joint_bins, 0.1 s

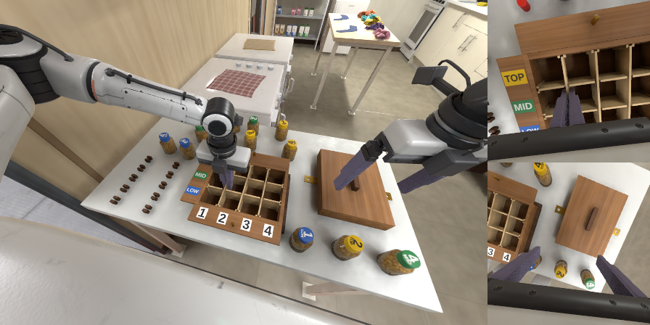R joints 121 51 -109 122 104 -82 55, 397 -199 187, 11 2 -99, 20 -98 0, 128. L joints 100 36 -114 113 90 -70 75, 402 141 35, 0 0 -100, 0 -100 0, 3. Torso joints 375. Base. Head 15 51. Camera 143 20 498, 61 16 -78, 26 -97 0

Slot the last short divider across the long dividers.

128 128 128 128 128 128 128 255 128 128 128 129 127 128 129 86 128 128 128 128 128 128
